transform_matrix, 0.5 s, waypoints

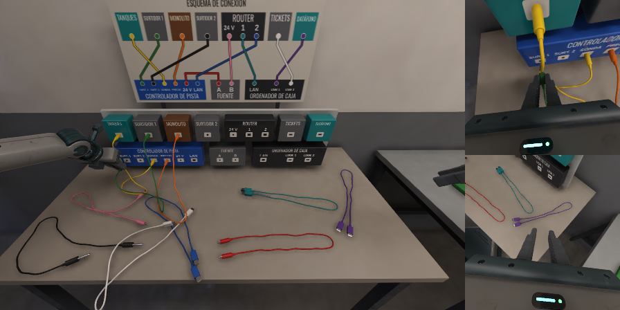R 509 -550 246, 47 33 -82, 57 -82 0, 30. L 771 470 69, 57 0 -82, 0 -100 0, 14. Base. Head 0 36. Camera 139 0 589, 81 0 -59, 0 -100 0
right matrix: 0.673 0.574 0.467 0.509 0.471 -0.819 0.327 -0.550 0.570 0.000 -0.822 0.246; gripper: 0.030
left matrix: 0.819 0.004 0.573 0.771 0.004 -1.000 0.002 0.470 0.573 0.000 -0.819 0.069; gripper: 0.014
base: 0.000 0.000 0.000
head: -0.002 0.628

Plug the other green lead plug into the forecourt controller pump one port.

right matrix: 0.672 0.568 0.475 0.509 0.464 -0.823 0.328 -0.550 0.577 0.000 -0.816 0.245
left matrix: 0.819 0.004 0.573 0.786 0.003 -1.000 0.002 0.470 0.573 0.000 -0.819 0.069; gripper: 0.000
base: 0.000 -0.001 0.000
